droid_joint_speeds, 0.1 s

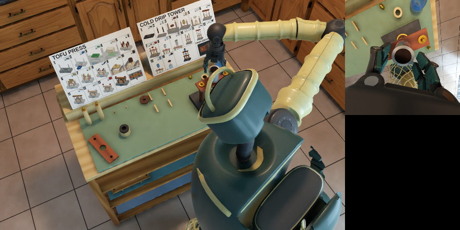R joints 127 84 51 126 91 85 -82, 536 -450 262, 1 1 -100, -84 -55 -1, 65. Torso joints 732. Base. Camera -193 465 1627, 42 -36 -83, -71 -70 -6

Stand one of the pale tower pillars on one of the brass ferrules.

[0.09, -0.22, 0.08, -0.04, 0.21, 0.05, 0.13, 0.42, 0.001, 0.000, 0.000, 0.00]
